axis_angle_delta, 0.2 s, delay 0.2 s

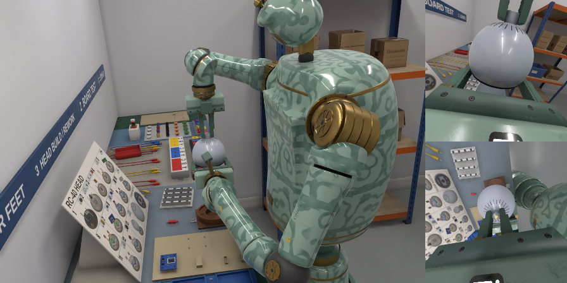R 300 -170 306, 0 -1 -100, -100 -2 0, 16. L 300 -169 204, 2 -100 -1, -100 -2 0, 93. Base. Camera 380 923 718, -8 -92 -37, -99 11 -7

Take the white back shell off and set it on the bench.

right position: 0.0 0.0 1.1; gripper: 0.0
left position: 0.0 0.0 0.0; rotation: -0.30 -0.91 0.29 0.1; gripper: 8.5
base: 0.0 0.0 0.0
